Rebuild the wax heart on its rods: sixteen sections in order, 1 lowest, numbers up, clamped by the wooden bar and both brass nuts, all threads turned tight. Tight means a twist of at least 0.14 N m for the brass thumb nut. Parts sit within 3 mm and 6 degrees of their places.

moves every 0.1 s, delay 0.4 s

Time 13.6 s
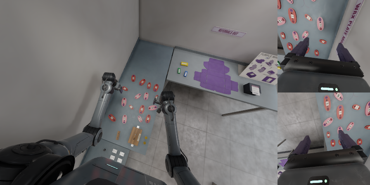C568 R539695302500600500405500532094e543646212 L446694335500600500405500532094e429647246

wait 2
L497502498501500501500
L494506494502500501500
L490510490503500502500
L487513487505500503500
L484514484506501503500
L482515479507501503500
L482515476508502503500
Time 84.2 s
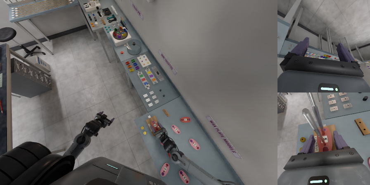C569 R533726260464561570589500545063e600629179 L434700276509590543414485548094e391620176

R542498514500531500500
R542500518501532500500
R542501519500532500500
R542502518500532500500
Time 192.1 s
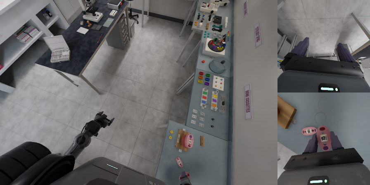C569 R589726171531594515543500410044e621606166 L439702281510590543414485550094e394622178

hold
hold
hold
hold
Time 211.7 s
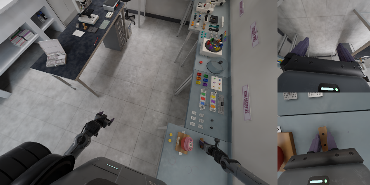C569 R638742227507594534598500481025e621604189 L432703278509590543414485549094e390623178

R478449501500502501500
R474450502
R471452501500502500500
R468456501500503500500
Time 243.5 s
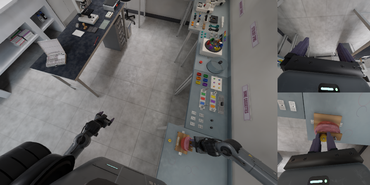C569 R596703230500600500486500401022e628583184 L433703278509590543414485549094e389623178

R499500501500556501500
R499500501500556501500
R499500501500556501500
R499500501500556501500e500500500
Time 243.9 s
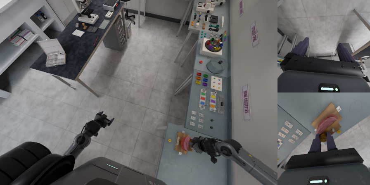C569 R595703229500600500417500445022e628583184 L433702278509590543414485549094e389623178

R499500501500555501500
R499500501500552501510
R500500501501532501507
R500500501501511501500
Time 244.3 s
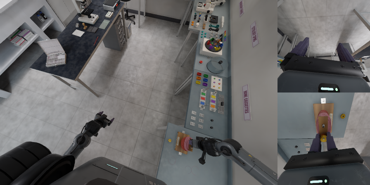C569 R595703229500600500404501527022e628584183 L433702278509590543414485549094e389623178

hold
R500500501500500500500
hold
R500500500500496500500
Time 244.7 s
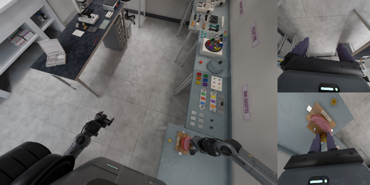C569 R595703229500600500443500582022e628584183 L433702278509590543414485549094e389623178

R500500500500476500500
R500500500500456500500
R500500500501446500500e501496502
R500500499501445500500
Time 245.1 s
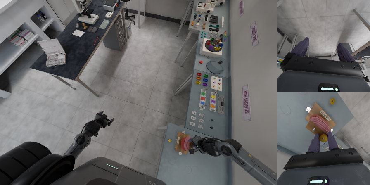C569 R595703230500600500444500583029e628584183 L433702278509590543414485549094e389623178

R500500500500444500500
R500500499500444500500
R500500500500445500500
R500500500500445499500
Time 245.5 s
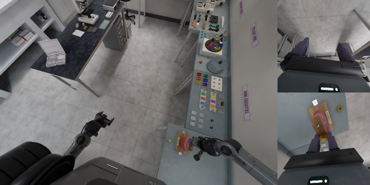C569 R595703230500600500409500541029e628584183 L433702278509590543414485549094e389623178

R500500501501444500500
R500500500500444500500e501497503
R500499499500444499500
R500499501501444500500
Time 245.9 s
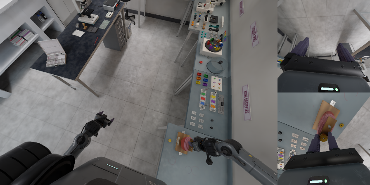C569 R595703230499600500409499459029e628583183 L433702278509590543414485549094e389623178

R500500500500445500500
R500500500500445500500
R500500500500444500500e501497503
R500500499500444500500
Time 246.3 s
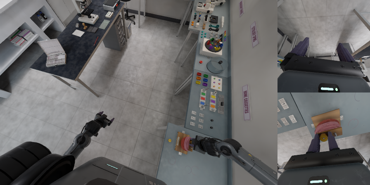C569 R595703230500600500471500404029e628583185 L433702278509590543414485549094e389623178

R500500500501444500500
R500500500501444500500
R500500500500445500500
R500500500500445500500e501497504
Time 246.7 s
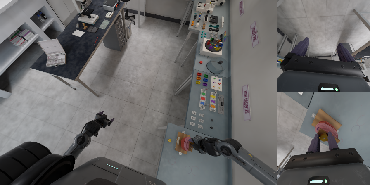C569 R595703230500600500552500415029e628582185 L433702278509590543414485549094e389623178

R500500500501444500500
R500500501501444500500
R500500500500444500500
R500500500500444500500
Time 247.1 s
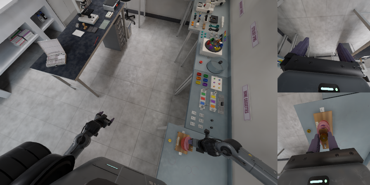C569 R595703230500600500598500482029e628582185 L433703278509590543414485549094e389623178

R500500500500445500500
R500500500500449500471e501497504
R500500500500468500500
R500499500501489500500
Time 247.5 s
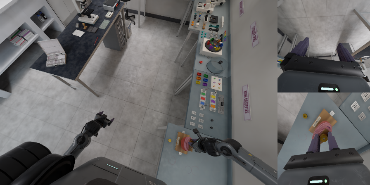C569 R595703230499600500578500562029e628581186 L433702278509590543414485549094e389623178

R500500499500498500500
hold
hold
hold
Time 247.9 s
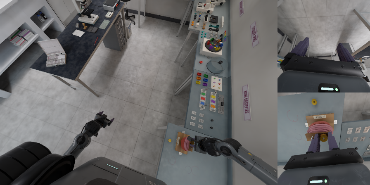C569 R595703230499600500521500598029e629580188 L433702278509590543414485549094e389623178

hold
R500500500500524500500
R500500500500547500500
R500500500500555500500
R500500500500555500500
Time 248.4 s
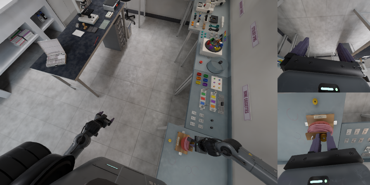C569 R595703230499600500519500598022e629580187 L433702278509590543414485549094e389623178

R500500500499555500500e500501501
R500500500499556500500
R500500500500556500500
R499500500500556501500
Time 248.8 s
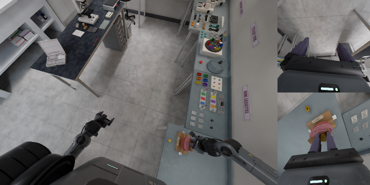C569 R595703230500600500568500573022e628581186 L433702278509590543414485549094e389623178

R499500500500556501500
R499500500500556501500e500499501
R499500500500555501500
R499500500500555501500
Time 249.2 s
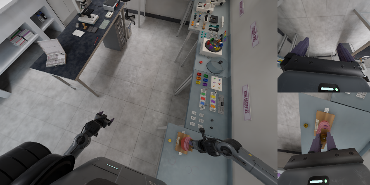C569 R595703230500600500600500497022e628581186 L433702278509590543414485549094e389623178

R498500500500556501500
R498500500500556501500
R498500500500556501500
R498500500500556501500
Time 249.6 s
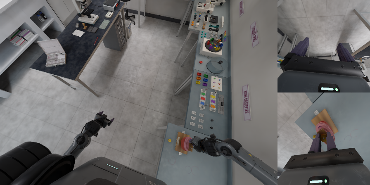C569 R596703230500600500565500424022e628582185 L433702278509590543414485549094e389623178

R498500501500555501500
R498500501500555501500e500500501
R498500501500556501500
R498500501500556501500
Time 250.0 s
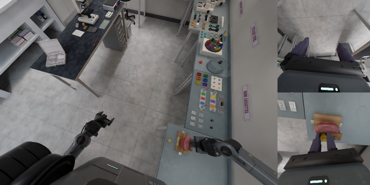C569 R596703230501600500485500401022e628583184 L433702278509590543414485549094e389623178

R499500501500556501500
R499500501500556501500
R499500501501556501500
R499500501501555501500e499500500
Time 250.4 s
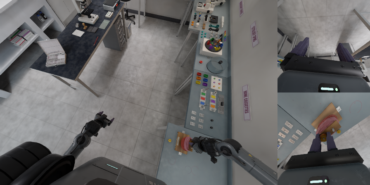C569 R595703229501600500416500445022e628583184 L433702278509590543414485549094e389623178

R499500501500555501500
R500500501500552501510
R500500501500532501507
R500500501501512500500
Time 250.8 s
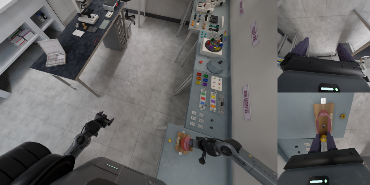C569 R595703229500600500404500527022e628584183 L433702278509590543414485549094e389623178

hold
hold
hold
R500500500500496500500
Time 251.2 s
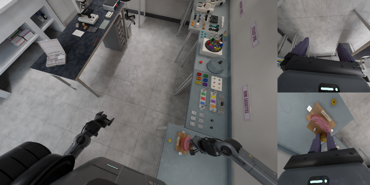C569 R595703229500600500443500582022e628584183 L433702278509590543414485549094e389623178

R500500500500476500500
R500500500500455500500
R500500499500446500500
R500500500500445500500e501497504
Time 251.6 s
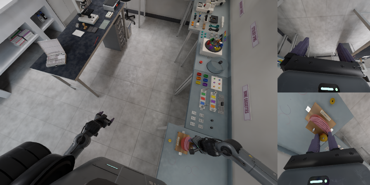C569 R595703230500600501444500583029e628584182 L433702278509590543414485549094e389623178

R500500500500445500500
R500500501500444500500
R500500499500444500500
R500500500501444500500
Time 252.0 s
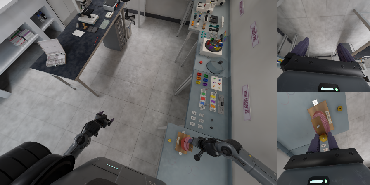C569 R595703230500600500409500541029e628584182 L433702278509590543414485549094e389623178

R500500500501444500500
R500500500500444499500
R500500500500444499500e501497505
R500500500500445500500
